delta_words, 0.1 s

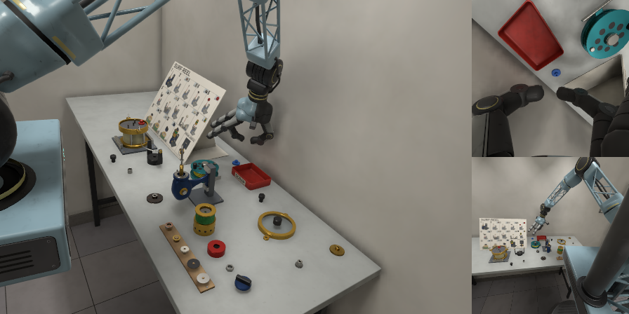R 91 479 1027, -5 96 26, -99 -8 11, 19, tips 0 -22 158, 30 125 157, 0 20 160, -30 125 157. Camera 603, 5 47 88, 99 -11 0

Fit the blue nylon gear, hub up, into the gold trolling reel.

R down 16 tipaway 0 open 1t500499500i500500500m500500500r500500500
